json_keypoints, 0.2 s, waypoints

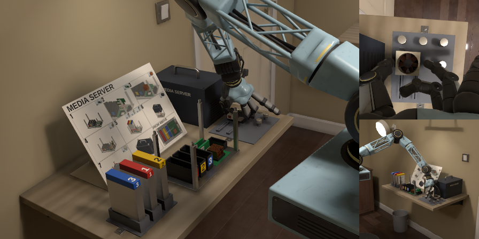R 717 -383 41, 7 -40 -91, -98 -18 1, 74, tips 0 -76 176, 30 128 154, 0 21 178, -30 -25 119. Base. Camera -202 776 796, 66 -59 -46, -70 -71 -8
{"arm": {"points": [709.2, -334.4, 151.0, 763.6, -374.4, 41.3, 671.4, -391.2, 41.7], "thumb": [0.0, -76.2, 175.6], "index": [30.3, 128.0, 153.8], "middle": [0.0, 20.9, 177.9], "ring": [-30.3, -25.0, 119.0]}, "base": [0.0, 0.0, 0.000]}

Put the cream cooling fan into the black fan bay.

{"arm": {"points": [706.5, -319.8, 143.8, 763.1, -373.1, 41.1, 671.4, -389.8, 41.6], "thumb": [0.0, -76.1, 175.7], "index": [30.3, 128.1, 153.8], "ring": [-30.3, -25.5, 119.6]}}
